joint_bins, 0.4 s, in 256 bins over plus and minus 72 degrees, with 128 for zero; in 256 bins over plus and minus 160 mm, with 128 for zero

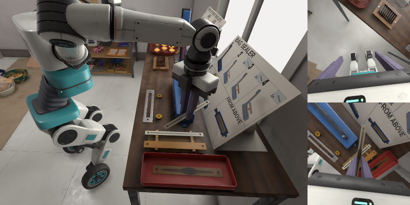R joints 25 130 -46 85 -53 81 -28, 226 -662 119, 0 0 -100, -8 -100 0, 17. L joints 127 13 -92 89 -54 97 -102, 373 6 210, 0 0 -100, 0 -100 0, 128. Torso joints 213. Base. Camera -115 -870 504, 51 55 -66, 74 -67 1

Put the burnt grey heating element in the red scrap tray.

133 128 109 111 133 127 140 17 128 128 128 128 128 128 128 255 128 128 128 128
